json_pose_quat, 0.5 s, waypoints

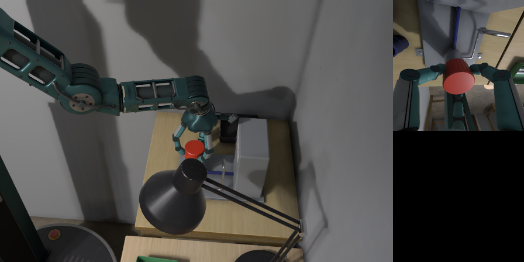R 484 262 896, -4 -20 -98, -16 -97 20, 51, tips 0 -36 152, 28 16 152, -29 17 152. Base. Camera 686 -498 1804, -18 67 -72, 96 28 3
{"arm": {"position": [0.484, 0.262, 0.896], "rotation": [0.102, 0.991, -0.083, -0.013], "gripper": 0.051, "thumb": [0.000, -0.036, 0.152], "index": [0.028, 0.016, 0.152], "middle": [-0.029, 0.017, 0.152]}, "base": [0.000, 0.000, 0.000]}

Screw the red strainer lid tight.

{"arm": {"position": [0.482, 0.263, 0.897], "rotation": [0.102, 0.980, -0.171, -0.016], "gripper": 0.036, "thumb": [0.000, -0.002, 0.137], "index": [-0.011, -0.006, 0.127], "middle": [0.010, -0.007, 0.125]}}
